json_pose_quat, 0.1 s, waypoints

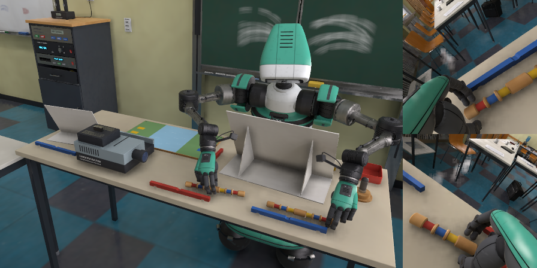R 685 -110 7, -2 21 -98, 99 16 1, 34, tips 15 22 125, 24 71 125, 6 71 125, -10 40 66, -21 39 60. L 687 312 5, 0 -8 -100, -100 0 -1, 34, tips 15 -23 124, 24 -71 125, 7 -71 125, -10 -40 66, -22 -39 60. Base. Camera 1661 274 715, -83 -37 -42, -42 91 2
{"right": {"position": [0.685, -0.110, 0.007], "rotation": [0.076, -0.645, -0.757, -0.073], "gripper": 0.034, "thumb": [0.015, 0.022, 0.125], "index": [0.024, 0.071, 0.125], "middle": [0.006, 0.071, 0.125], "ring": [-0.010, 0.040, 0.066], "little": [-0.021, 0.039, 0.060]}, "left": {"position": [0.687, 0.312, 0.005], "rotation": [0.026, 0.705, -0.708, 0.029], "gripper": 0.034, "thumb": [0.015, -0.023, 0.124], "index": [0.024, -0.071, 0.125], "middle": [0.007, -0.071, 0.125], "ring": [-0.010, -0.040, 0.066], "little": [-0.022, -0.039, 0.060]}, "base": [0.000, 0.000, 0.000]}

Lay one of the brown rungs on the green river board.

{"right": {"position": [0.686, -0.110, 0.006], "rotation": [0.077, -0.646, -0.756, -0.072], "middle": [0.007, 0.071, 0.125], "ring": [-0.009, 0.040, 0.066]}, "left": {"position": [0.687, 0.312, 0.001], "rotation": [0.032, 0.705, -0.708, 0.028], "gripper": 0.035, "index": [0.024, -0.070, 0.125], "middle": [0.007, -0.073, 0.126], "little": [-0.021, -0.040, 0.060]}, "base": [0.000, 0.000, -0.001]}
